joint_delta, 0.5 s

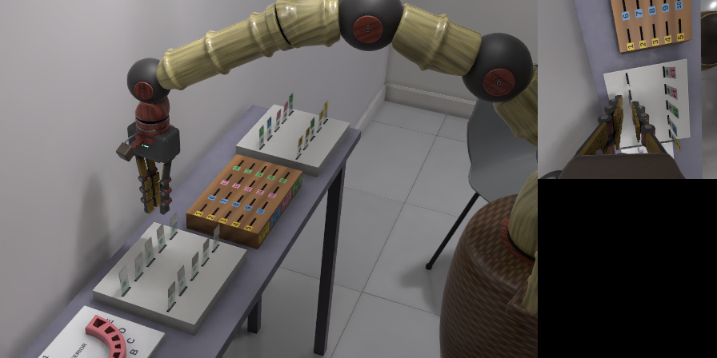R joints -32 47 15 57 -1 62 111, 689 401 145, 0 -1 -100, -98 -18 0, 16. Torso joints 282. Base. Camera -284 1226 1083, 52 -63 -57, -76 -65 3

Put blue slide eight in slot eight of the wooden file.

R493520518504499459436500
